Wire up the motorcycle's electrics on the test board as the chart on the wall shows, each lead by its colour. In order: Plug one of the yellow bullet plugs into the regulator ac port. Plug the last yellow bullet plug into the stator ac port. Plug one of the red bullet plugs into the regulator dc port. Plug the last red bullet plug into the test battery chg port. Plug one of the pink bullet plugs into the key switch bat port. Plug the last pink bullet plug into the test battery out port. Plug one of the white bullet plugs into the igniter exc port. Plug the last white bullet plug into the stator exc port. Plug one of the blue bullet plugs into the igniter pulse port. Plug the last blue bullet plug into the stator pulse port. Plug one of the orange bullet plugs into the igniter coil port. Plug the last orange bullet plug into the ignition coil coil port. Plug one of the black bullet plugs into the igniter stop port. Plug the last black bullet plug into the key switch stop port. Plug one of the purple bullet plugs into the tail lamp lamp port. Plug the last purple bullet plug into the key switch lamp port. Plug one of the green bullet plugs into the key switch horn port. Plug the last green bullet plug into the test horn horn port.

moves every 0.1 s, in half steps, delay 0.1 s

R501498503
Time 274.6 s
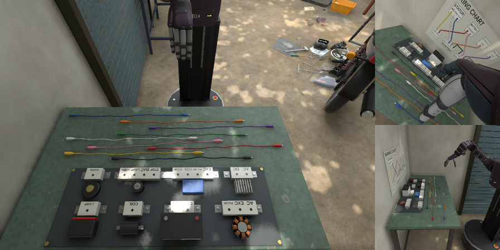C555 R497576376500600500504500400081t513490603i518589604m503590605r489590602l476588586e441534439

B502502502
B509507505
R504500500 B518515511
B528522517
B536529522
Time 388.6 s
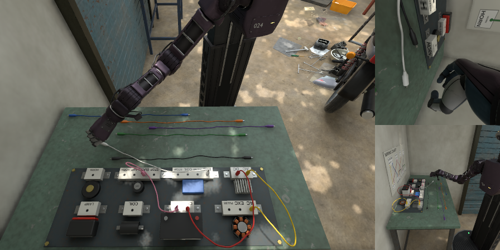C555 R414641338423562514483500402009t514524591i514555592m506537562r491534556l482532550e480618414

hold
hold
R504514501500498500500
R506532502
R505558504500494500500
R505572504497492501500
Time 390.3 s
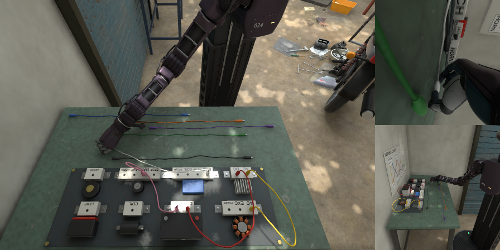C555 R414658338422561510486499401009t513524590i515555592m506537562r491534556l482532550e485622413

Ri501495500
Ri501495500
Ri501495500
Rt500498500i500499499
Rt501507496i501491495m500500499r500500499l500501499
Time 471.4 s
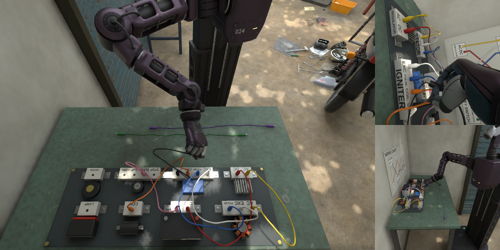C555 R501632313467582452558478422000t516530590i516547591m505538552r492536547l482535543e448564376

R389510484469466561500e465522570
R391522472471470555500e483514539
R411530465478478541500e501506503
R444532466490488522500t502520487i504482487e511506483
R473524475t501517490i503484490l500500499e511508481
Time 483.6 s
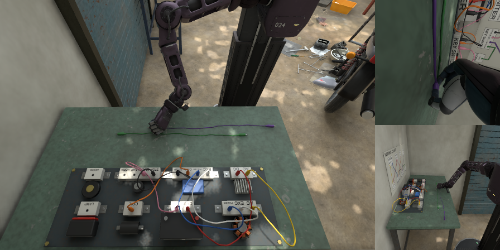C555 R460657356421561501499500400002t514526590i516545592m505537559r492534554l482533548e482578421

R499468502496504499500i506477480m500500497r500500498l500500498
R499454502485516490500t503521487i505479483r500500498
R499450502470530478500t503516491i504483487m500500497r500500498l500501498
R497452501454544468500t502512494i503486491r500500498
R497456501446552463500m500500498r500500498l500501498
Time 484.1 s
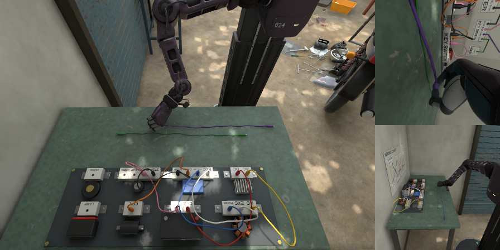C555 R460650357426567502489491401002t514527591i516546593m505537556r492534551l482533545e480574425

R496460500443556459500m500501498r500500498
R497462501443556459500t502514493i503485490r500501498l500501498
R497464503443558459500
R497464503443558459500t502517491i504484488
R497466501443558459500t502514493i503486490r499501499
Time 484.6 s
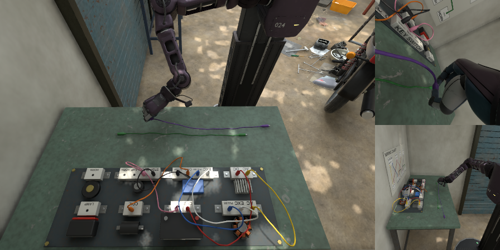C555 R460641357452587494440462430003t514526591i516545593m505538553r492535548l482535543e479571429

R496466500443558459500t502517491i503484488
R497466501443556459500t503519489i504482485
R493464502443556459500t503521487i505480483r500501500
R490464505443558459500t504523486i505479481
R481468506444556460500t504525484i506477479
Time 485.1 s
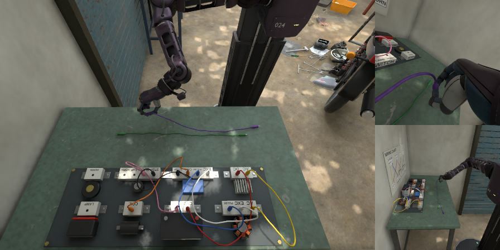C555 R459633356475591466406469488002t514526591i516545593m505538553r491536547l482535542e478568432

R467476507447552463500
R459478502459540472500
R462476492476522485500
R474476488t504523485i506478480
R488484491500500500500t503519488i504481484m500500499r500501499
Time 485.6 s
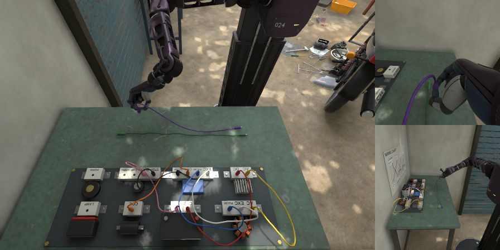C555 R451626356481579442405499531002t514527591i516545594m505538553r492536547l482535542e478566436

Rt502514492i503485489
Rt502513493i503487490
hold
hold
B500496503
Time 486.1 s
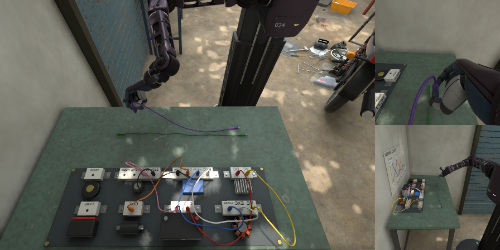C555 R450624355481579442405500531002t514527591i516545593m505538552r492537547l482535542e478566436

B501488507
B502478513
B503469519
B504461524
B505454529
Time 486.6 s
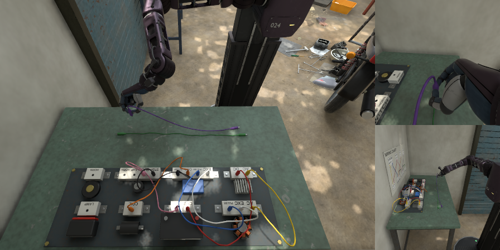C555 R446624350483579441404499528003t514526591i515545593m506538552r492537547l482535542e471566431

B506449532
B507445535
B507441537
B507440537
B507441536
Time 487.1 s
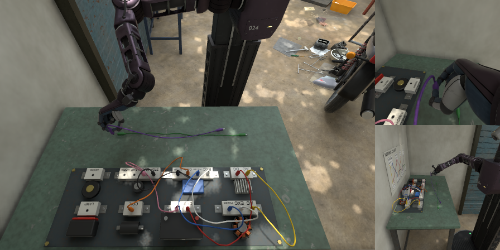C555 R433625329489579439401499516003t514526591i515545593m506538552r492537547l482535542e449566413

B507443535
B506448533
B505452530
B504459526
B503467521
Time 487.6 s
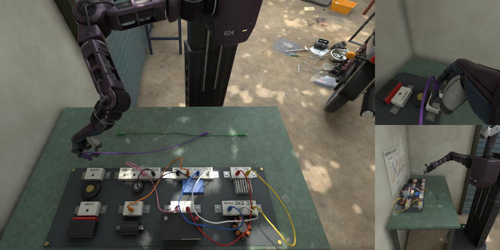C555 R422625307497579439400499504003t514526591i515545593m506538552r492537547l482535542e428566392

B502476515
B501485509
hold
hold
hold
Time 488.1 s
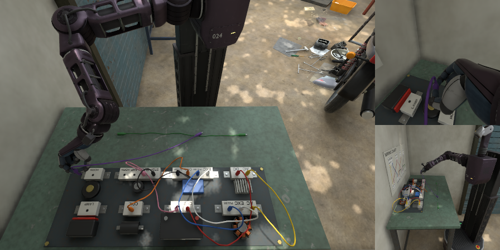C555 R418625298500579439400499499003t514526591i515545593m506538552r492537547l482535542e420566383

hold
hold
hold
hold
R504498501
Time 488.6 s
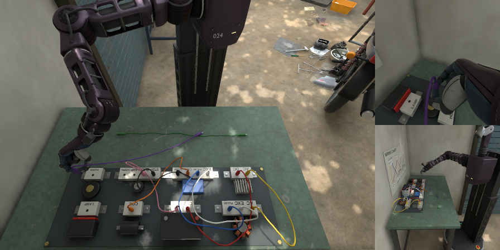C555 R418625298500579439400499500003t514526591i515545593m506538552r492537547l482535542e420566383

hold
hold
hold
R502500488
R503502469
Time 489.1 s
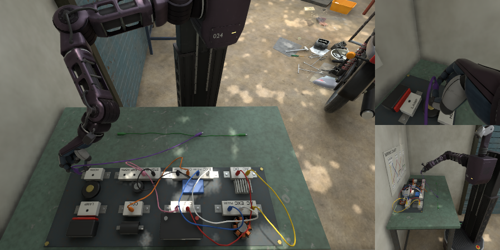C555 R418625298500579439400499500003t514526591i515545593m506538552r492537547l482535542e420566383

R504508437
R506520415
R505546412500502500500t502514493i503486490m500500501r500499500
R505568425t503517491i504484488
R503566452t503519490i504482486
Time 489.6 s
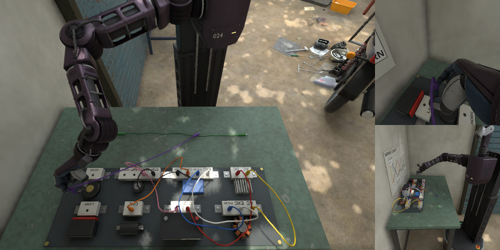C555 R419627285500579439400500500003t514526591i515545593m506538552r492537547l482535542e427572371

R502548477t504521488i505480484
R501526496t504523486i505479481
Rt504522486i505479482
Rt503518490i504483486m500500499r500501499
Rt502513494i503487491
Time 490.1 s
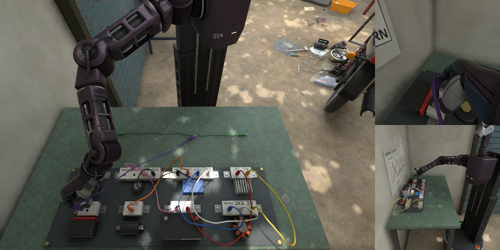C555 R419640276500579439400500500002t514527591i516545593m505538553r492536547l482535542e433578364

hold
hold
Rm500500501
hold
hold
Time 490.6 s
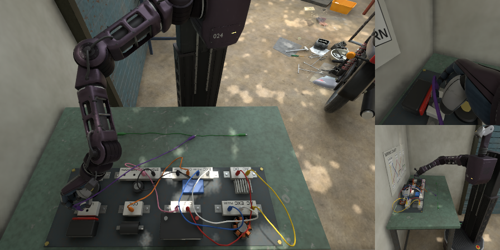C555 R419640276499579439400500500003t514526591i515545593m506538552r492537546l482535542e433578364

R499508502
R497516503
R497522503499500502500
R499522504
R500520504
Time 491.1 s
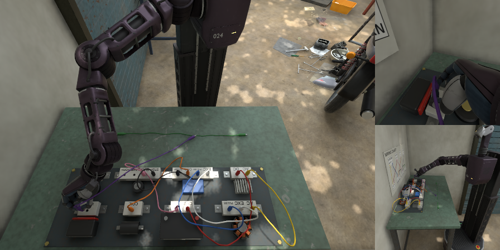C555 R418643276499579439400499500003t514526591i515545593m506538553r492537546l482535542e434580364

R501516503
R501514503
R501514503
R501512503
R502512501t502514493i503486490r500500501
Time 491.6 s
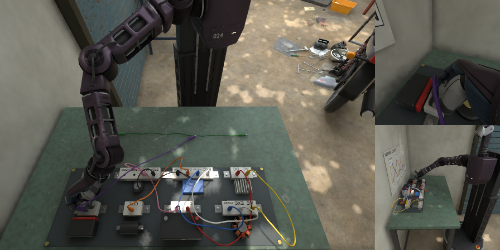C555 R418647277499579438400499500003t514526591i515545593m506538553r492537546l482535542e435582363

R502510501t503517491i504484488
Rt502519490i504482486
Rt502521488i504480484
Rt502523486i505479482
Rt503525484i506477479
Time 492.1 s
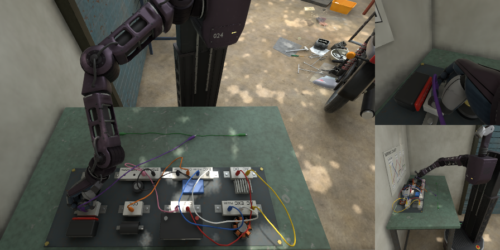C555 R418648277499579438400499500003t515526591i516545593m506538553r492537547l482535542e436583363

R503506499
R503510499
R504514500
R504518500
R504520500
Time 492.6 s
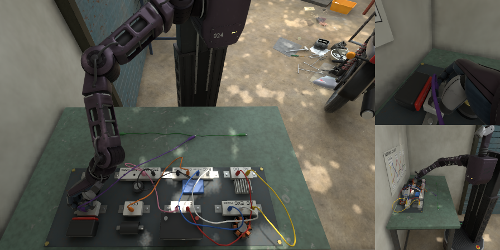C555 R418648277499578438400499501002t515526591i516545593m506538553r492537547l482535542e436583363

R504522500502500501500
R505520498
hold
hold
R502504501e500494496
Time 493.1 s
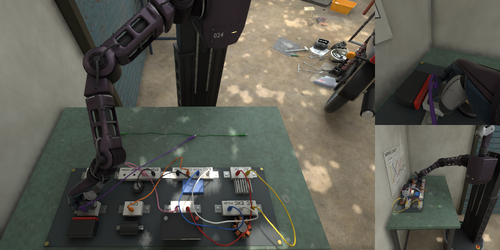C555 R418650277498578438400498501003t516526591i516545593m506538553r492537547l482535542e437584362

R502494501
R502492501
hold
Rt500523485i505479482
Rt501525482i506477479
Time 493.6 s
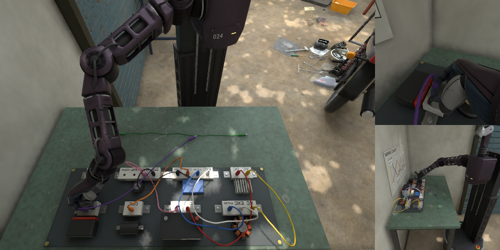C555 R418650277498579439400499501002t516526591i515545593m506538553r492537547l482535542e436582362

hold
hold
R501498503t502519489i504481485
Rt501507497i502492496
Rt501499500i500501500
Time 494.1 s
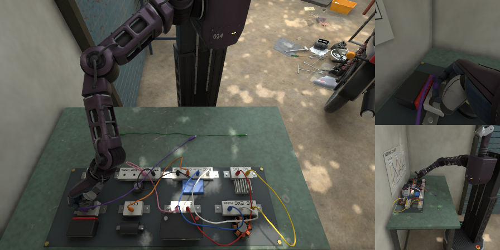C555 R418649277498579439400499501002t514527591i516545594m506538553r492537547l482535542e436582362

R500498504t500496500i499503500
R500488511t500494500i498505500
R501474520t500492499i499512498m500499504r500498502l500499503
R502446529t500497499i498509498m500500505r500499503
R501420537t500502499i499505498m500500505r500499504l500498505
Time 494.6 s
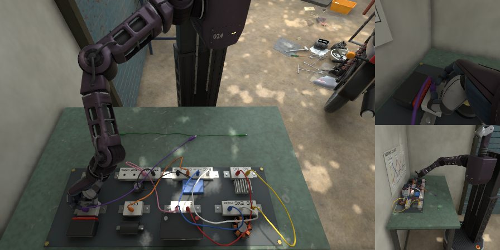C555 R418647278498579439400498501011t514521591i516551593m506538553r492536547l482535543e434581364

R501398537t500505500i499500499m500500505r500499503l500499502
R503386533m500499504r500498504l501498503
R504384529i500499500m500499504l501499502
R503390527r500499503l501500503
R501418526l500500501
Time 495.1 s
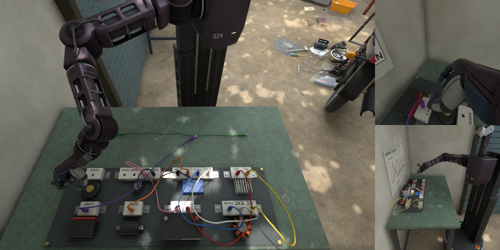C555 R418624286498579438400498501010t514524591i514556592m506536561r492534553l482532548e424570375

R502448522l500500501
R503476514
hold
hold
R502500501
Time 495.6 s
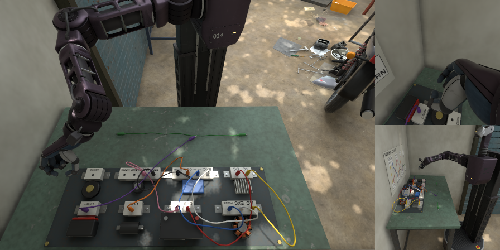C555 R418612291498579439400498501009t514524591i514555592m506536562r492533555l482532550e421566380

hold
R504500501
R513502499503496499500
R534506495506488500500
R557510491511478500500
R583516490515468501500
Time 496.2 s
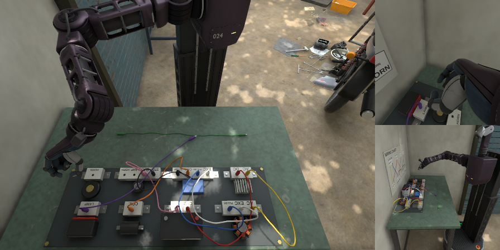C555 R422613290501580441400499496009t514524591i514555592m506536562r492533555l482532550e421566380

R604524490517458500500
R625530496520450499500
R639536505522442498500e517530477
R651538518524436498500e518550481
R656540535525432496500e518560485
